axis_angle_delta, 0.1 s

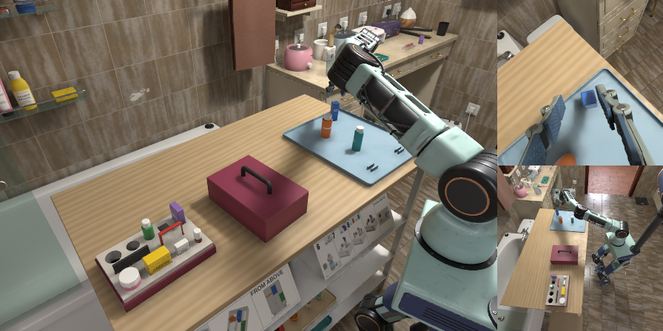R 507 -617 139, 39 -39 -84, -72 -69 -1, 52. Base. Camera 126 610 706, 44 -67 -60, -85 -53 -3

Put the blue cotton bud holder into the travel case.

position: -0.2 -1.4 -0.9; rotation: -0.81 -0.50 -0.29 0.7
